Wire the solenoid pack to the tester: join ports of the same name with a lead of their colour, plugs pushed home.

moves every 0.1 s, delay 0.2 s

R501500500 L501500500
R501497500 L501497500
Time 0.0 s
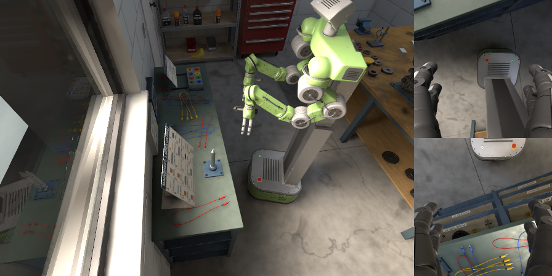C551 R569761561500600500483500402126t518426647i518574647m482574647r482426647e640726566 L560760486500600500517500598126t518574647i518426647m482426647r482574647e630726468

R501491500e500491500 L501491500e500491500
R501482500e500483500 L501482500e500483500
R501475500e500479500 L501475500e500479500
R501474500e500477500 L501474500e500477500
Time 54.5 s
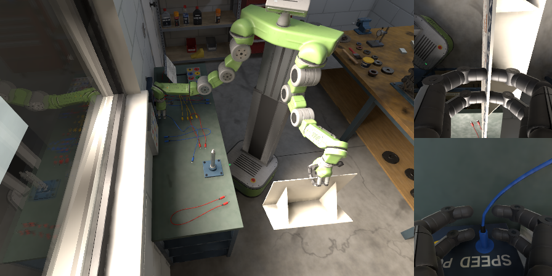C551 R415800546496600499509500400023t518480631i518519631m482520631r482480631e495734550 L633752386500600499510499401000t518513629i518498628m482498629r482513630e626716459

R515486499500499500500
R525482496
R534480492500499499500
R540482485500499499500
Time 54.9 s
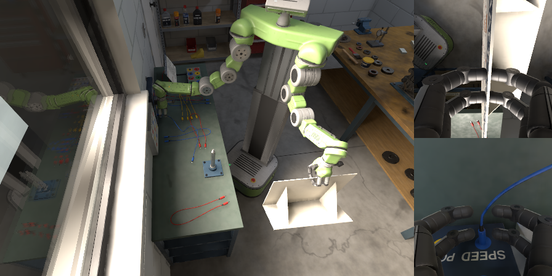C551 R421795545495600499510500401023t518480631i518519631m482520631r482480631e501736550 L633752386500600499510499401000t518513629i518498628m482498629r482513630e626716459

R541486477500498499500
R536490467500497498500
R527493459501497498500
R515497452501497497500
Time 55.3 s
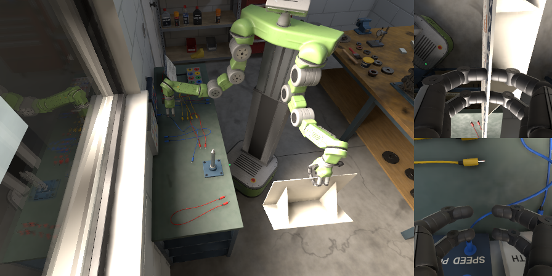C551 R436789536496600499513500401023t518480631i518519631m482520631r482480631e514740547 L634752386500600499510499401000t518513629i518498628m482498629r482513630e626716459

R504501449500497497500
R491504451499497498500
R482506456499497499500
R476506465
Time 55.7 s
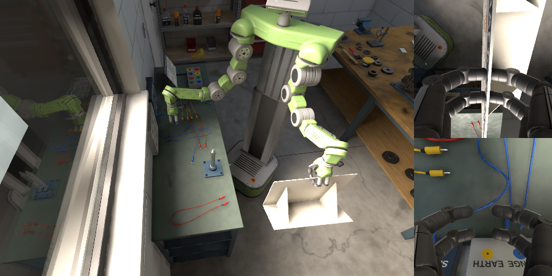C551 R439789516499600500517501401023t518480631i518519631m482520631r482480631e512739540 L633752386500600499510499401000t518513629i518498628m482498629r482513630e626716459

R474506474500498500500
R478505483
R485503490499499500500
R493501496
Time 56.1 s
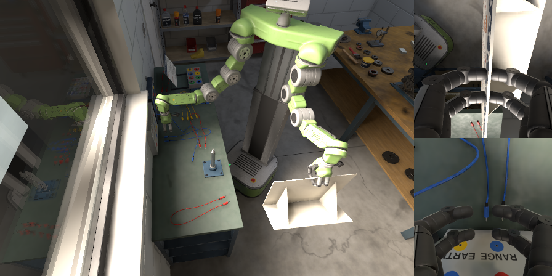C551 R429791504500600501519501402023t518480631i518519631m482520631r482480631e501734533 L633752386500600499510499401000t518513629i518498628m482498629r482513630e626716459

hold
hold
hold
R502505502
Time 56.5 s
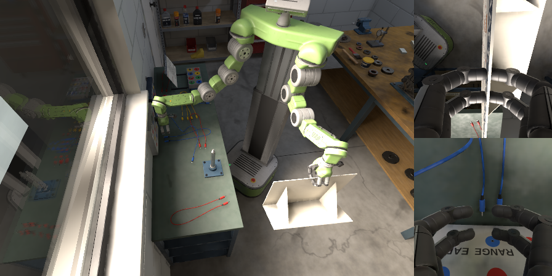C551 R427792502500600500520500402023t518480631i518519631m482520631r482480631e499732532 L633752386500600499510499401000t518513629i518498628m482498629r482513630e626716459

R504512502500501500500
R507522503 Lt500490495i500517485m500517484r500482488
R508529504500502501500
R508531504
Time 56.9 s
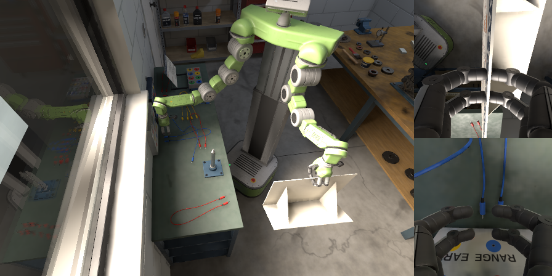C551 R429797503500600500519500402023t518480631i518519631m482520631r482480631e500734532 L633752386500600499510499401000t518513629i518498628m482498629r482513630e626716459

R507529504
R504523504
R502517504
R499510505
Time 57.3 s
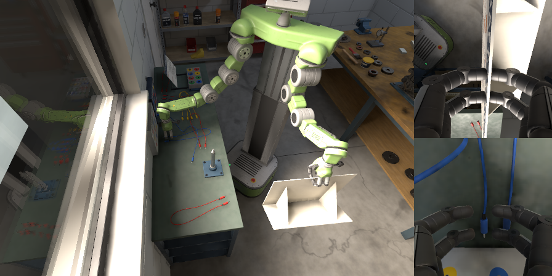C551 R431809504500600501518501402023t518480631i518519631m482520631r482480631e502737533 L634752386500600499510499401000t518513629i518498629m482498629r482513630e626716459

R500508507
R499505507
R500505506
R500505504
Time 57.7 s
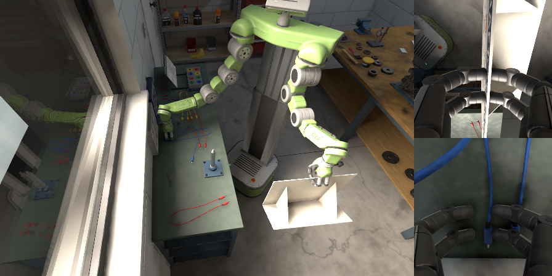C551 R431812506499600500518500402023t518480631i518519631m482519630r482480631e502738534 L634752386500600499510499401000t518513629i518498629m482498629r482513630e626716459

R500503502
hold
hold
Rt500504500i500496500m500495500r500505500
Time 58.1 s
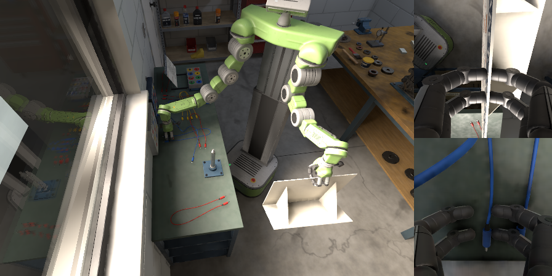C551 R431813507499600500518500402022t518481630i518519630m482519630r482481630e502738534 L634752386500600499510499401000t518513629i518498629m482498629r482513630e626716459

hold
Ri500496500r500505500
Rt500503501i500496501m500496501r500505501
Ri500496501m500496501
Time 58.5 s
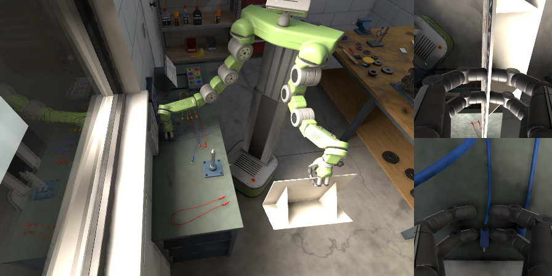C551 R430813507499600500518500402014t518485630i518515630m482515630r482486630e502738534 L634752386500600499510499401000t518513629i518498629m482498629r482513630e626716459

Rt500503501i500496501m500496501r500505501
Rt500503500i500495500m500501500r500500499
Rt500504500i500495500r500500499
Rt500504500i500495500m500501500
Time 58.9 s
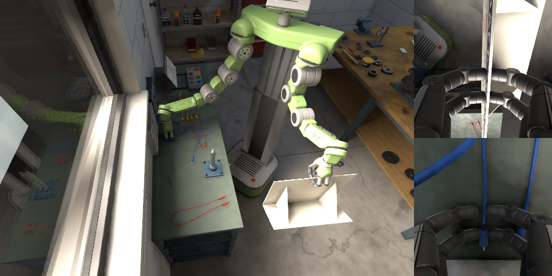C551 R430813507499600500518500402006t518488631i518511631m482513631r482488631e502738534 L634752386500600499510499401000t518513629i518498629m482498629r482513630e626716459

Rt500504500i500496500
Ri500495500
Rt500504500i500495500
Rt500503498i500494497m500494497r500506497
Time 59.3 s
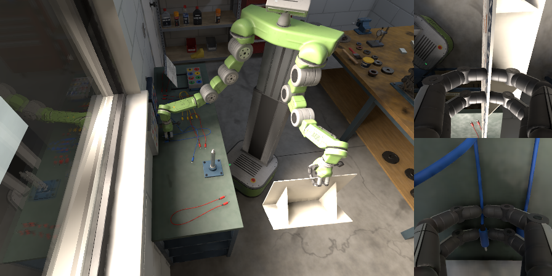C551 R430813507499600500518500402000t518491631i518507631m482514631r482487630e502738534 L634752386500600499510499401000t518513629i518498629m482498629r482513630e626716459

Rt500512492i500482487m500481488r500519489
Rt500519484i500472475m500471477r500528478
Rt500521483i500470472m500470475r500530475
hold
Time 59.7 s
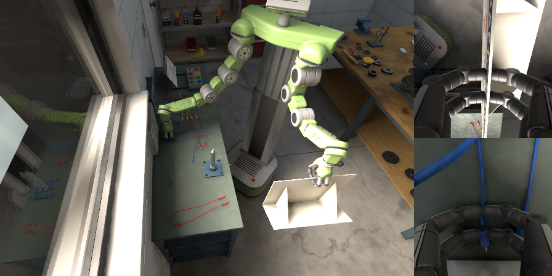C551 R430813507499600500518500402000t518493630i518507630m482511629r482489629e502738534 L634752386500600499510499401000t518513629i518498629m482498629r482513630e626716459

Rm500471477
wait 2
R501499502
R502495502
R501486501
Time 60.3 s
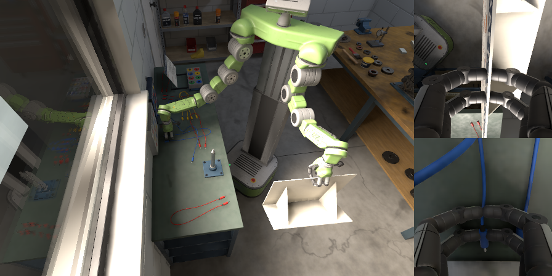C551 R431813507500600500518500402000t518494629i518506629m482510628r482489629e502738534 L633752386500600499510499401000t518513629i518498629m482498629r482513630e626716459

R500477502i500470473
R500470507
R500467514500501500500
R499465525
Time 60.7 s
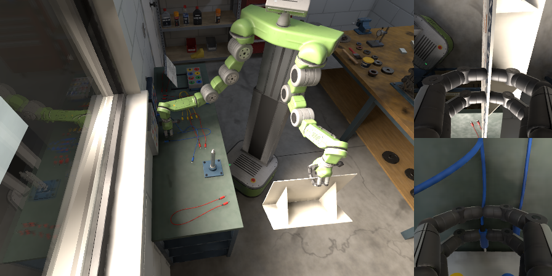C551 R431805508499600500518500402000t518494629i518506629m482510628r482489629e503738535 L633752386500600499510499401000t518513629i518498629m482498629r482513630e626716459

R499466535499501500500
R498470544499501501500
R498473550500501501500
R497475553500501501500
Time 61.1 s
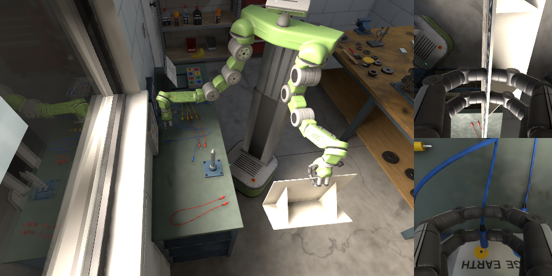C551 R430792521498600499516499401000t518494629i518506629m482510628r482489629e506738541 L633752386500600499510499401000t518513629i518498629m482498629r482513630e626716459

R497477552500501501500
R496484545
R495491536501501500500
R494499525501501500500
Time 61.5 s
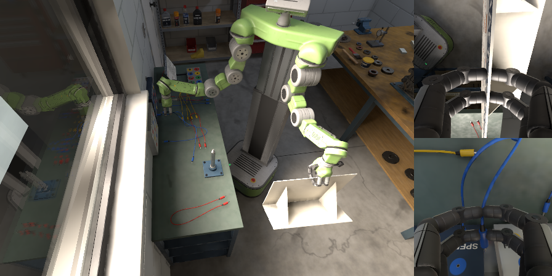C551 R429783541496600498515499401000t518494629i518506629m482510628r482489629e506737548 L633752386500600499510499401000t518513629i518498629m482498629r482513630e626716459

R495504515
R496507507
R498506502
hold
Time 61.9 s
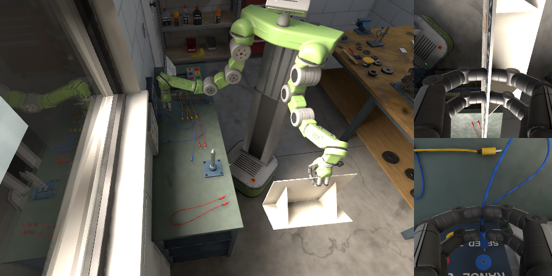C551 R426784548496600499514500401000t518494629i518506629m482510628r482489629e504736551 L633752386500600499510499401000t518513629i518498629m482498629r482513630e626716459

R500500500500500501500
hold
R501500501
hold
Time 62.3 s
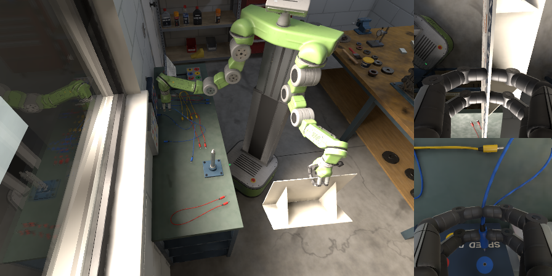C551 R426785548496600499514500401000t518494629i518506629m482510628r482489629e504736551 L633752386500600499510499401000t518513629i518498629m482498629r482513630e626716459

R498499500500502500500
R493499499500503500500
R490499498499504500500
R489499498499505500500
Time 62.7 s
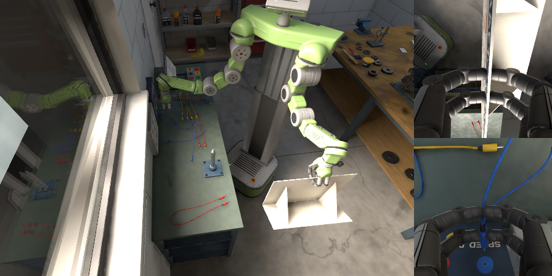C551 R424785547496600499511500401000t518494629i518506629m482510628r482489629e503736550 L633752386500600499510499401000t518513629i518498629m482498629r482513630e626716459

R490498499500504500500
R492499499500502500500
R494499500
R495499500
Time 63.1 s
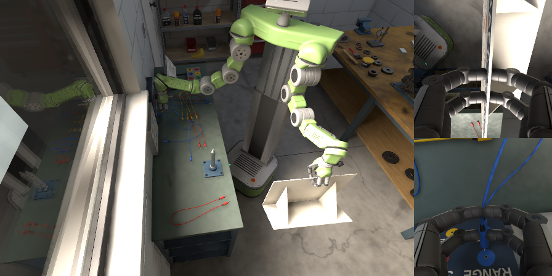C551 R420785547496600499507499400000t518494629i518506629m482510628r482489629e499734550 L633752386500600499510499401000t518513629i518498629m482498629r482513630e626716459

R495498500
R495497500
R495497500r500530476
R494497500 Lt500490493i500516486m500517485
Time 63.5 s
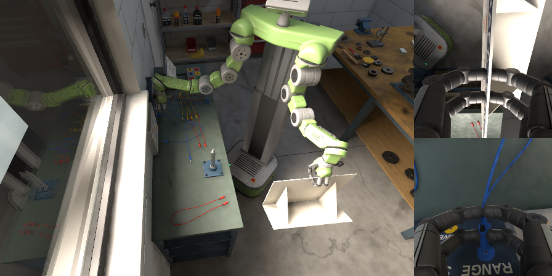C551 R418784546496600499507499400000t518494629i518506629m482510628r482489629e497732550 L633752386500600499510499401000t518513629i518498629m482498629r482513630e626716459

R494497500500500501500
R494498500
R493498500
R492497500
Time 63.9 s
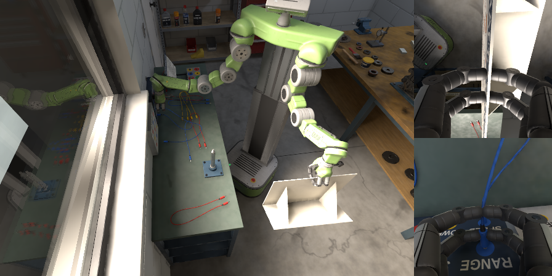C551 R416784546496600499507500400000t518494629i518506629m482511629r482490629e495731550 L634752386500600499510499401000t518513629i518498628m482498629r482513630e626716459

R491497500
R490497499
R491497500
R493497500
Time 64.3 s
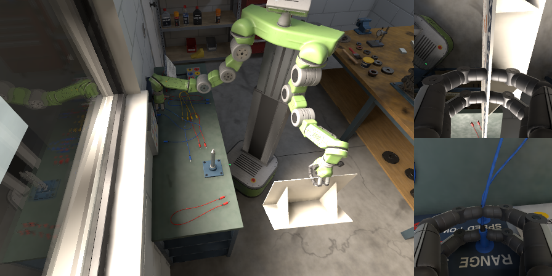C551 R414784546496600499506499400000t518494629i518506629m482510629r482490629e493730550 L634752386500600499510499401000t518513629i518498628m482498629r482513630e626716459

hold
hold
R497498501
R502498501i500470473
R504498501
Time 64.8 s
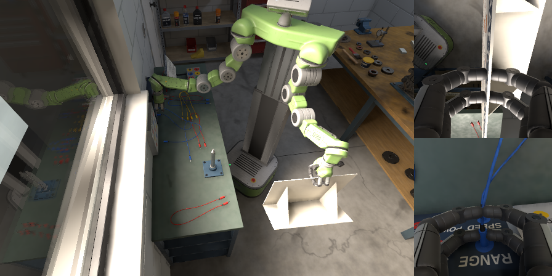C551 R414784546496600499506499400000t518494629i518506629m482510629r482490629e493730550 L634752386500600499510499401000t518513629i518498628m482498629r482513630e626716459

R504498501
hold
hold
Ri500470474r500529476
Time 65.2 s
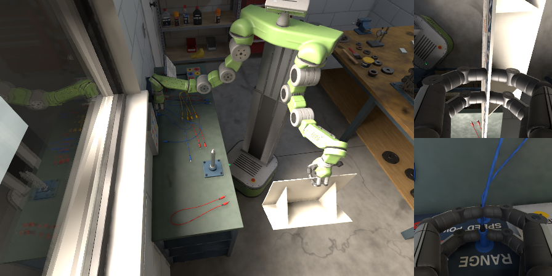C551 R415784546495600499507499400000t518494629i518506629m482511629r482490629e494731550 L633752386500600499510499401000t518513629i518498628m482498629r482513630e626716459

Rt501512490i500479484m500479485r500521485
Rt501498498i500498497m500496497r500504497
Rt500488501i500512501m500508501r500492501
Rt500488501i500514501m500509501r500491501
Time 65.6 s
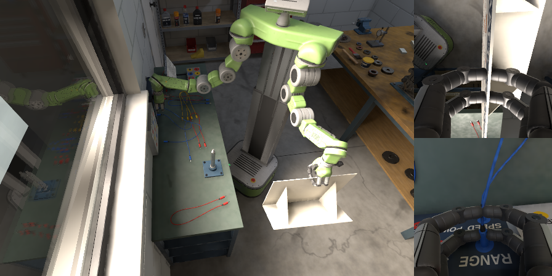C551 R415784546496600499507500400000t518493630i518506629m482511629r482489629e494731550 L633752386500600499510499401000t518513629i518498628m482498629r482513630e626716459

Rt500490502i500515502m500509501r500491501
Rt500497501i500506501m500504501r500496501
Ri500501500m500501500
Rt500501500m500499500r500501500
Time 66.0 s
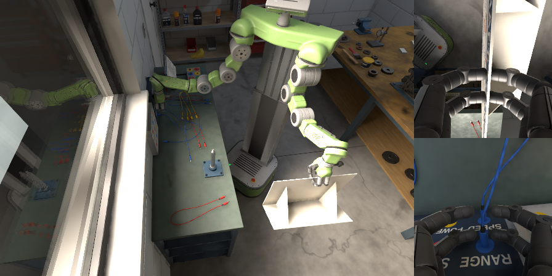C551 R416784546495600499507499400024t519480631i518520630m482520630r482480630e495731550 L634752386500600499510499401000t518513629i518498628m482498629r482513630e626716459

hold
R501499501i500499500
R502497501
R503493500
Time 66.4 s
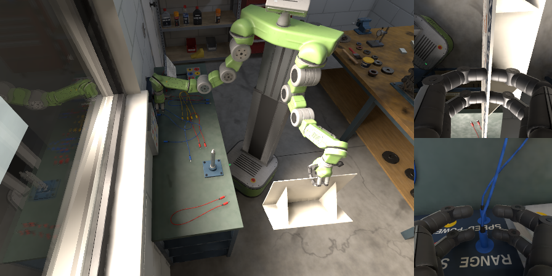C551 R415784546495600499507499400023t518481631i518520630m482519630r482480631e495731550 L633752386500600499510499401000t518513629i518498628m482498629r482513630e626716459

R505487497500500503500
R508482491500499506500
R511478482499498510500
R512476471499498513500
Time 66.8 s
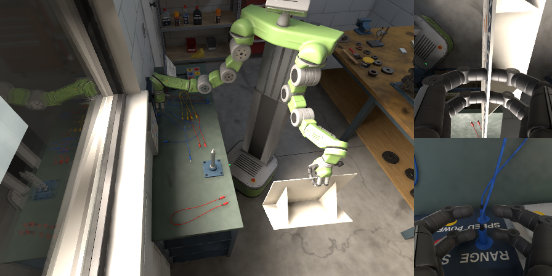C551 R416780545493600499507500400023t518481631i518519630m482519630r482481630e498733549 L633752386500600499510499401000t518513629i518498628m482498629r482513630e626716459

R514479460499497513500
R514485451499496510500
R514492446499496506500
R513498445499496501500
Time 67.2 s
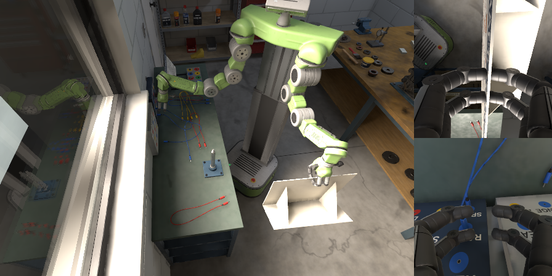C551 R422771529474597497511500401023t518481631i518519630m482519630r482481630e508738544 L634752386500600499510499401000t518513629i518498628m482498629r482513630e626716459

R512507448500496497500
R511516452500496493500
R509526459501497490500
R507533466502497488500
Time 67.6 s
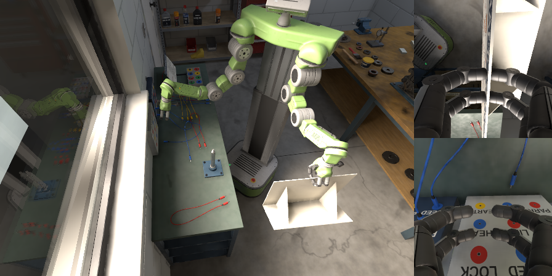C551 R426772509475597496516500401023t518481631i518519630m482519630r482481630e509737536 L633752386500600499510499401000t518513629i518498628m482498629r482513630e626716459

R505536474502498487500
R504533482501499488500
R502524489501499491500
R502515494500499494500
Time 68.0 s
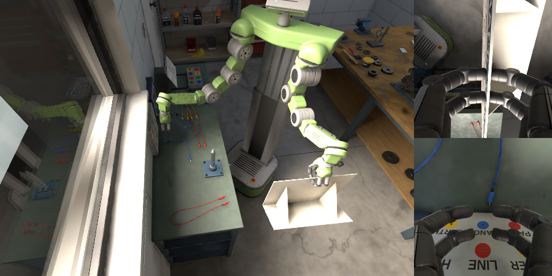C551 R429786495493600499519501402023t518481631i518519630m482519630r482481630e501733529 L633752386500600499510499401000t518513629i518498628m482498629r482513630e626716459

R501506497
R501501500
R501499501500500500500
hold
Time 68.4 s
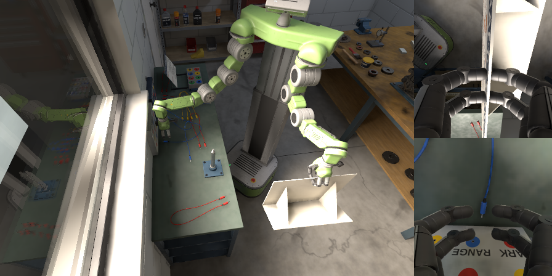C551 R430792492500600500520500402023t518481631i518519630m482519630r482481630e499732528 L633752386500600499510499401000t518513629i518498628m482498629r482513630e626716459

hold
R501506501500502500500
R503513501500505500500
R505523500500508500500
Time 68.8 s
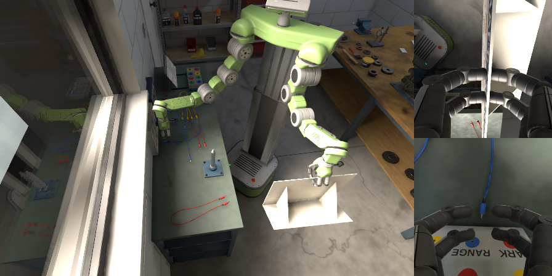C551 R430792492500600500520500402023t518481631i518519630m482519630r482481630e499732528 L633752386500600499510499401000t518513629i518498628m482498629r482513630e626716459

R506530499500511501500
R505533499500510501500
R504530500500508501500
R502523501
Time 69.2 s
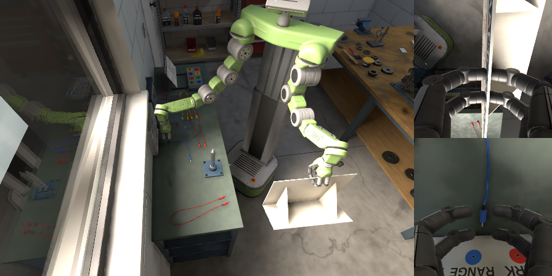C551 R432802492500600501508501400023t518481631i518519630m482519630r482481630e500734527 L633752386500600499510499401000t518513629i518498628m482498629r482513630e626716459

R502517501
R501511501499500500500
R501508501
R500504501
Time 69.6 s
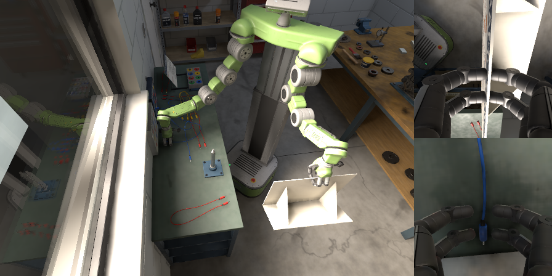C551 R433812492500600501503501400023t518481631i518519630m482519630r482481630e500735527 L633752386500600499510499401000t518513629i518498628m482498629r482513630e626716459

R500503501
hold
hold
hold
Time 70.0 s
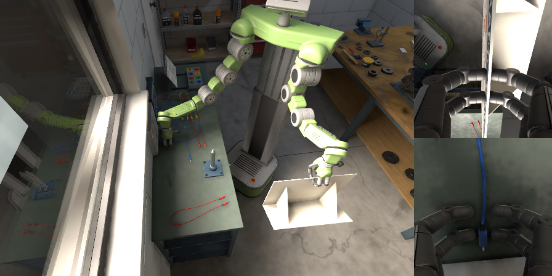C551 R432813492500600500503500400022t518481630i518519630m482519630r482481630e499734527 L634752386500600499510499401000t518513629i518498628m482498629r482513630e626716459

Rt500502501i500498501m500498501r500502501
Rt500504501i500496501m500496501r500504501
Ri500496500m500495500r500505500
Rt500503500i500495500m500495500r500505500
Rt500503500i500495500m500495500r500505500
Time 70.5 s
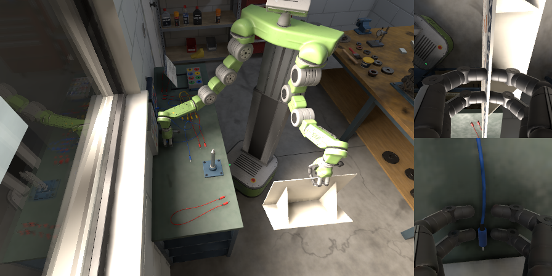C551 R432813492500600500503500400016t518484631i518516630m482516631r482484631e499734527 L634752386500600499510499401000t518513629i518498628m482498629r482513630e626716459

Rm500495500r500505500
Rt500503500i500496500m500500501r500499500
Rt500503500i500495500m500501500r500499500
Rt500504500
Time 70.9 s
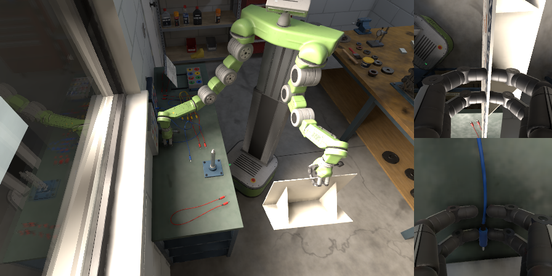C551 R432813492500600500503500400008t518487630i518512630m482512631r482487631e499734527 L634752386500600499510499401000t518513629i518498628m482498629r482513630e626716459

Rt500504500i500496500
Rt500503501i500496501
Rt500503500i500495500
Rt500504500i500495500
